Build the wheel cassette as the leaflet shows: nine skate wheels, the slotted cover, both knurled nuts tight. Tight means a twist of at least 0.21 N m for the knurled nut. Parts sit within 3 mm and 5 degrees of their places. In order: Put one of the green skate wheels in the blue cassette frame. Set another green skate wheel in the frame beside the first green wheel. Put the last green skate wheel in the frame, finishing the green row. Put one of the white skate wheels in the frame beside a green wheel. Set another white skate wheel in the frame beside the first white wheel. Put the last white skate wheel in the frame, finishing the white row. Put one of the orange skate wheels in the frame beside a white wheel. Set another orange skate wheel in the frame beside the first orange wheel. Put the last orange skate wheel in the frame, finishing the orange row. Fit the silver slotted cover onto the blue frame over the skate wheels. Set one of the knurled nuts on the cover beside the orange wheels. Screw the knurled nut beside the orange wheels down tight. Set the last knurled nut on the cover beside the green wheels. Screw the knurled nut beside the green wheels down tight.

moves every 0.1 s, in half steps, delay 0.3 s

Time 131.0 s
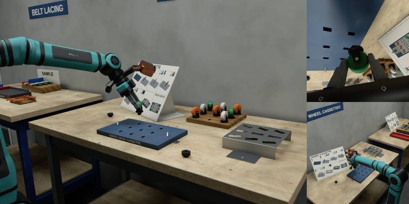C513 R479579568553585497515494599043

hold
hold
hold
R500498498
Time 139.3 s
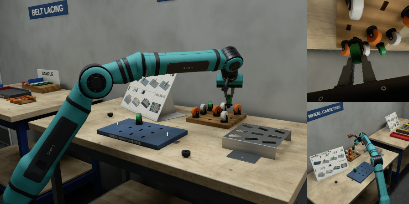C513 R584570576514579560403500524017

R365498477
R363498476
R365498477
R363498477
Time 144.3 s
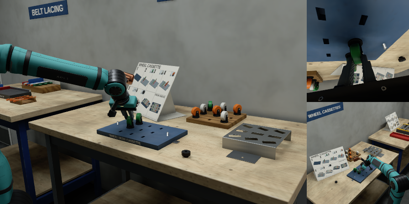C513 R469587556514579560403500524017

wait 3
R498474498
R500448498
R518418504
R542410515502500500500
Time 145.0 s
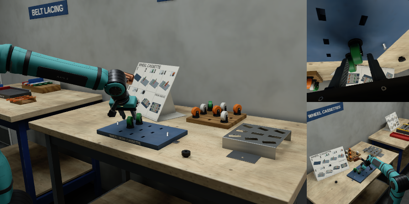C513 R469587556514579560403500524040

R577428534
R603452549
R618474559502500500500
R624482563
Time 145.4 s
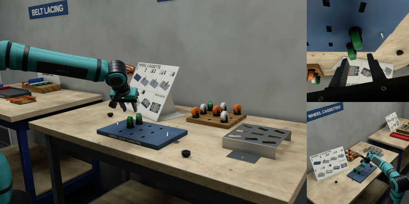C513 R471576556515579560403500524040

R622486563504500498500
R622486563
R622490562
R622492562502500498500
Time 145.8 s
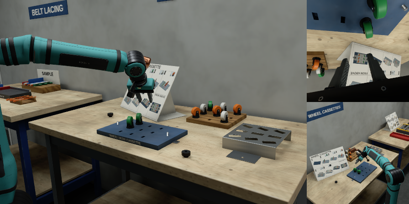C513 R490570566514579560403499524040

R624496562
R622498562504500498500
R624502562
R622508562
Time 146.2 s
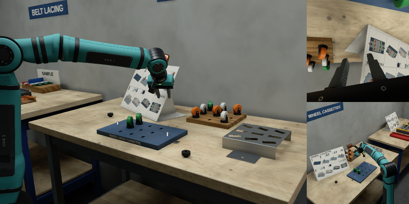C513 R512569576514578561403499524040

R622512563
R622518563502500498500
R622520561504500498500
R620522561
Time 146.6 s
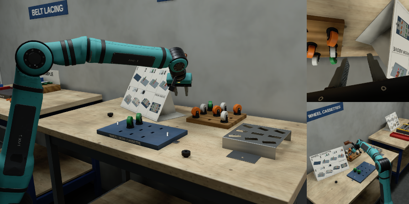C513 R533569587514577562403499523040

R611528563
R599534565502502498500
R573540561
R546536550
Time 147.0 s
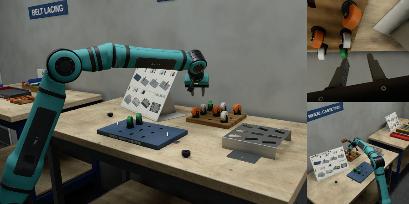C513 R555573598514576563403499523040

R519524531502500498500
hold
hold
hold
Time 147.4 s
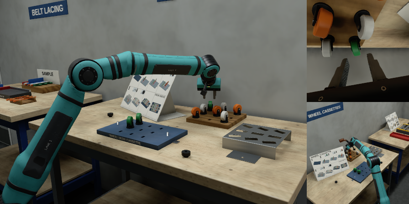C513 R569580608515576563403499524040

hold
R502510510
R503522520
R505532530500500498500
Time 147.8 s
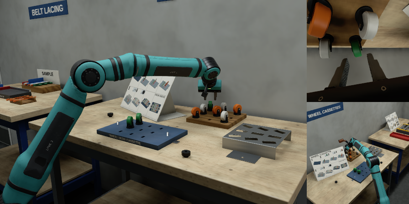C513 R570581610515575564403500524040

R505532530
R503520520
R500508510
hold
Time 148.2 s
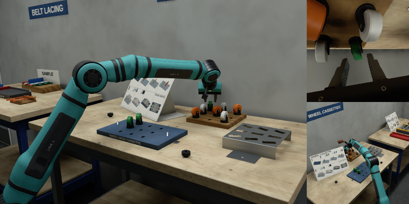C513 R571585613516575564403500524040

R496496500500500500460
R498496500
hold
hold
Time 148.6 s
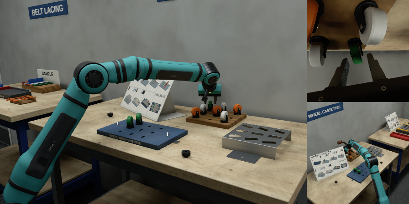C513 R571587615516575564403500524040

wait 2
R498472498
R498446498
R490410494
R479394487
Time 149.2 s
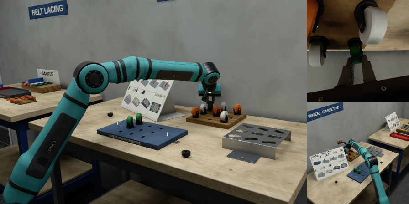C513 R571587616516575564403500524017

R451400470
R424422453
R401456438
R389478431
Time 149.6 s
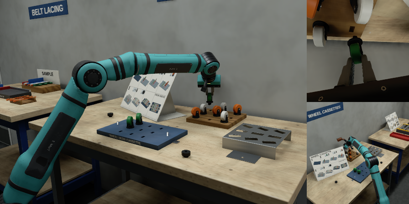C513 R570573614516575564403500524017

R385494429
R383498427
R383498427
R383498425
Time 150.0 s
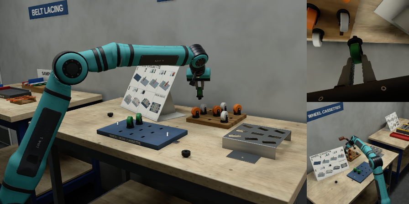C513 R553566604516575564403501524017

R383498427
R385498427
R383498427
R383498427
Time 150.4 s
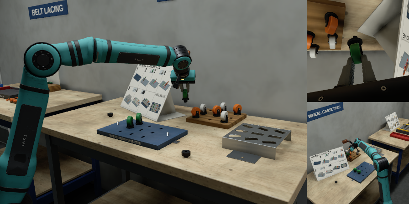C513 R534566591516575564403501524017

R383498427
R385498427
R385498427
R385498427
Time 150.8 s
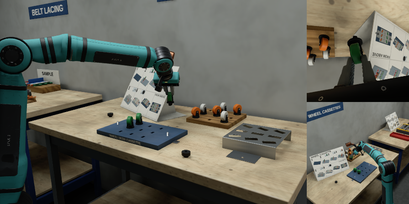C513 R514566579516575564403501524017

R383498427
R385498427
R383498427
R385498427
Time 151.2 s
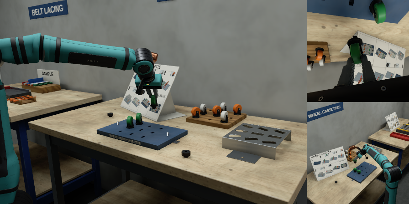C513 R494566566516575564403500524017

R385504427
R391516431
R410546444
R436574459
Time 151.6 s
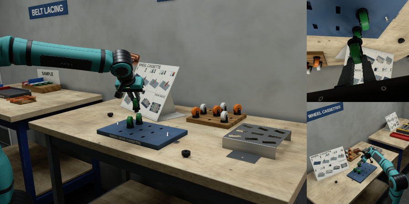C513 R475566554516575564403501524017

R465584476
R484572489
R494542498
R498520500500498500500
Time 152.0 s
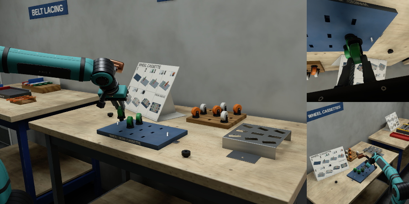C513 R460575545516575564403500524017

hold
R498498498
hold
hold
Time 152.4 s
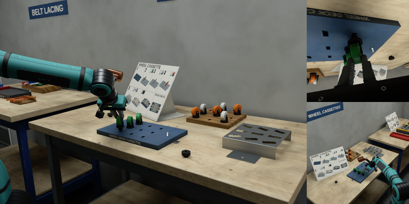C513 R459583544516575564403500523017

R498500500
R498502498
R498506498
R498510498
R498512500
R498512500
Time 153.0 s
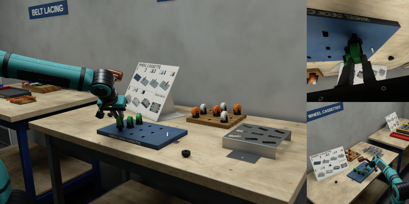C513 R459583544515575564403500523017

R498512500
R498512500
R498512498
hold
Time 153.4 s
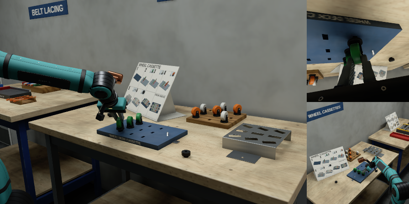C513 R459585544515575564403500523017

R498502498
hold
hold
R498498500500500500523
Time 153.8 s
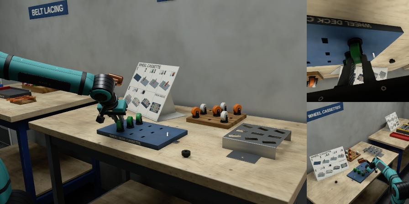C513 R459587544515575564403500523017

hold
hold
hold
hold
hold
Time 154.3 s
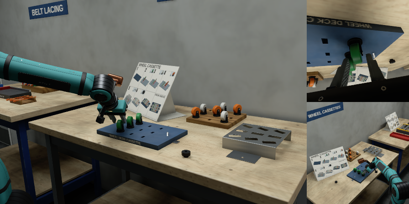C513 R459587544515575564403500523040

R498474496
R500450496500502500500
R518422503500504500500
R539418514498508500500
R573438533498512502500
R597468549498514502500
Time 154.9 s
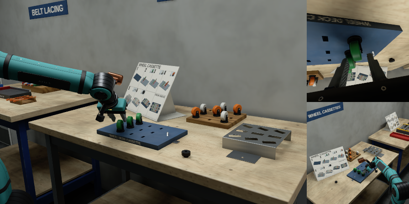C513 R459584544515575564403500523040

R611490559500514500500
R617500564500514500500
R616500562500514498500
R618500562498516500500
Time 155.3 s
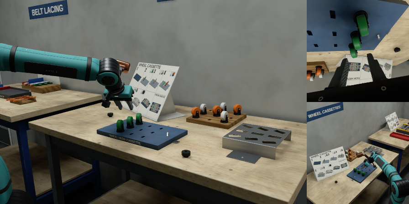C513 R469573548518576562404500529040

R617500561500516500500
R617500562500516500500
R615500564500514498500
R617500563498514498500
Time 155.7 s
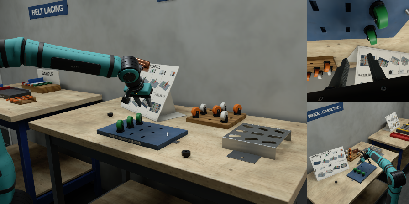C513 R490574559523577560407499537040

R617500563498514498500
R616500563500514500500
R616500561500514500500
R616500560500514500500
